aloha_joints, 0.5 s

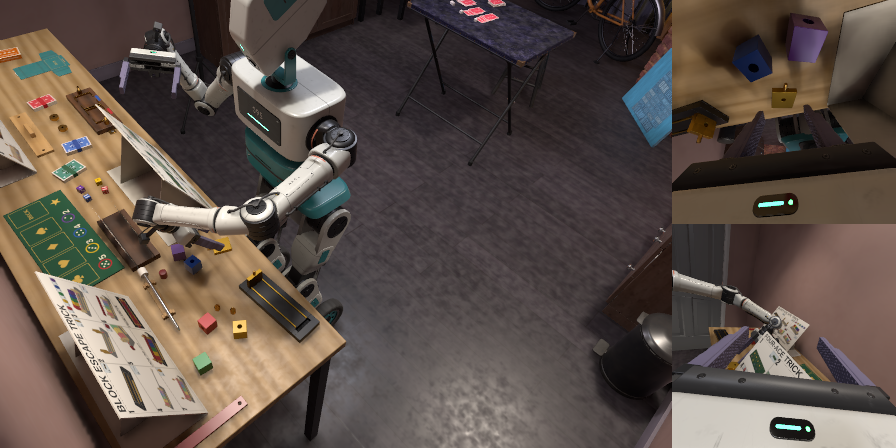R joints 0 37 56 134 -60 83 -29, 339 -266 371, 57 82 -7, 82 -56 13, 128. L joints 84 13 -97 67 -64 105 51, 385 76 63, -60 7 -80, -10 -99 -1, 72. Torso joints 372. Base. Camera 776 916 1192, -48 -44 -76, -74 67 8
[1.471, 0.219, -1.701, 1.173, -1.113, 1.824, 0.882, 0.57, 0.004, 0.651, 0.973, 2.334, -1.055, 1.449, -0.503, 1.00, 0.372, 0.000, 0.000, 0.000]

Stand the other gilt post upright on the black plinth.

[1.426, 0.235, -1.718, 1.206, -1.145, 1.764, 0.889, 0.57, 0.004, 0.650, 0.973, 2.333, -1.055, 1.450, -0.504, 1.00, 0.372, 0.000, 0.000, 0.000]
